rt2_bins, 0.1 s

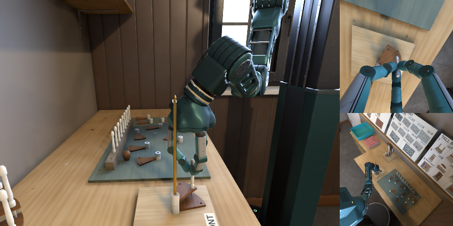R 413 392 97, -3 2 -100, -98 21 3, 4, tips 0 -9 152, 10 6 152, -9 5 152. Base. Camera 473 779 337, -3 -96 -28, -100 3 -1

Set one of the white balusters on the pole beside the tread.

0 128 128 128 128 128 128 242 128 128 128 130 129 128 127 128 128 128 128 128
